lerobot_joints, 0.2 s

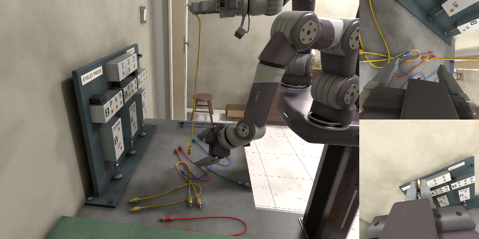R joints -57 16 -1 94 83 -56 -55, 496 141 588, 100 2 -8, 0 -97 -26, 12. L joints 29 15 56 97 -73 -46 63, 459 233 139, 64 -44 -63, 0 -82 57, 94. Torso joints 683. Base. Camera 426 961 592, 13 -90 -42, -99 -14 0
{"right_j1.pos": -56.7, "right_j2.pos": 16.1, "right_j3.pos": -0.7, "right_j4.pos": 93.5, "right_j5.pos": 82.6, "right_j6.pos": -56.0, "right_j7.pos": -55.3, "right_grip.pos": 13, "left_j1.pos": 28.8, "left_j2.pos": 14.5, "left_j3.pos": 56.3, "left_j4.pos": 97.0, "left_j5.pos": -73.3, "left_j6.pos": -46.2, "left_j7.pos": 62.5, "left_grip.pos": 100, "t1.pos": 682.6, "forward.pos": 0.0, "left.pos": 0.0, "turn_left.pos": 0.0}

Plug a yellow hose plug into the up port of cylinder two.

{"right_j1.pos": -56.7, "right_j2.pos": 16.0, "right_j3.pos": -0.7, "right_j4.pos": 93.5, "right_j5.pos": 82.6, "right_j6.pos": -56.0, "right_j7.pos": -55.3, "right_grip.pos": 0, "left_j1.pos": 28.8, "left_j2.pos": 14.5, "left_j3.pos": 56.3, "left_j4.pos": 97.0, "left_j5.pos": -73.2, "left_j6.pos": -46.2, "left_j7.pos": 62.5, "left_grip.pos": 100, "t1.pos": 682.6, "forward.pos": 0.0, "left.pos": 0.0, "turn_left.pos": 0.0}
